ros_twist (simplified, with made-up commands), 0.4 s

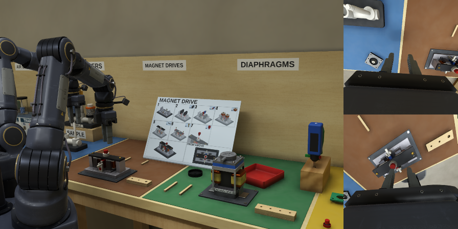R 407 93 148, 0 0 -100, -10 -100 0, 31. L 402 400 182, 0 0 -100, 35 -94 0, 35. Base. Camera -184 -1082 499, 60 77 -20, 78 -62 -4

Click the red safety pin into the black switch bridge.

right_twist: {linear: {x: 0.003, y: -0.163, z: 0.065}, angular: {x: 0.01, y: 0.00, z: 0.00}}
right_gripper: {position: 0.060}
left_twist: {linear: {x: -0.001, y: -0.001, z: 0.001}, angular: {x: 0.00, y: 0.00, z: 0.00}}
left_gripper: {position: 0.035}
cmd_vel: {linear: {x: 0.000, y: 0.000}, angular: {z: 0.000}}
